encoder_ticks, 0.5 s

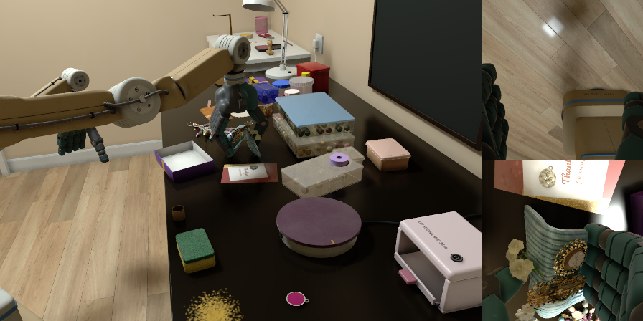R joints 78 32 30 -158 104 39, 742 -386 791, 1 0 -100, -69 72 0, 55, tips 0 -44 180, 43 36 183, 14 36 183, -14 36 183, -43 36 183. L joints 54 16 66 18 -117 100, 644 242 664, -10 0 -100, 0 -100 0, 156, tips 0 97 180, 43 -93 183, 14 -93 183, -14 -93 183, -43 -93 183. Torso joints 306. Camera -147 -1031 1282, 72 52 -45, 56 -83 -6
2934,2411,2392,255,3229,2494,55,0,-44,180,43,36,183,14,36,183,-14,36,183,-43,36,183,2663,2228,2798,2254,721,3185,156,0,97,180,43,-93,183,14,-93,183,-14,-93,183,-43,-93,183,306

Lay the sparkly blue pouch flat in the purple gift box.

2842,2433,2669,308,3336,2527,54,0,-44,179,43,36,183,14,36,183,-14,36,183,-43,36,183,2663,2227,2796,2254,723,3184,156,0,97,180,43,-93,183,14,-93,183,-14,-93,183,-43,-93,183,307
